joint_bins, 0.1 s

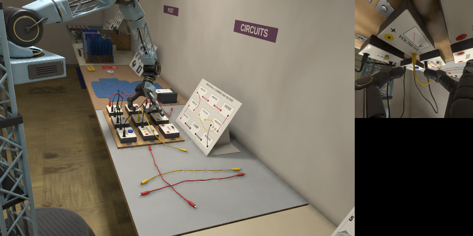R joints 1 68 -1 87 -20 67 81, 599 -103 98, -62 -32 -71, 41 -91 5, 46, tips 0 -36 158, 30 125 157, 0 33 160, -30 125 157. Torso joints 707. Base. Camera -431 -1201 712, 72 58 -39, 65 -75 8

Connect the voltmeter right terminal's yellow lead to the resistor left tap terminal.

130 122 129 130 130 125 127 77 128 128 128 128 128 128 128 128 128 128 128 128 128 128 128 128
